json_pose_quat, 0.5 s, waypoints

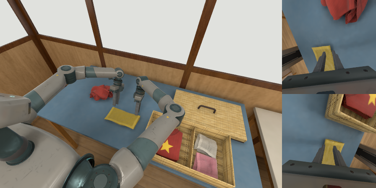R 594 -123 842, -38 0 -92, -92 -12 38, 35. L 609 76 840, -43 0 -90, 90 -10 -43, 28. Base. Camera 63 -366 1658, 64 26 -72, 38 -93 1
{"right": {"position": [0.594, -0.123, 0.842], "rotation": [0.130, 0.732, -0.652, -0.147], "gripper": 0.035}, "left": {"position": [0.609, 0.076, 0.840], "rotation": [0.148, -0.723, -0.654, 0.165], "gripper": 0.028}, "base": [0.000, 0.000, 0.000]}

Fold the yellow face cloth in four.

{"right": {"position": [0.537, -0.121, 0.862], "rotation": [0.018, 0.903, -0.427, -0.042], "gripper": 0.038}, "left": {"position": [0.616, 0.058, 0.860], "rotation": [0.067, -0.884, -0.442, 0.137]}}
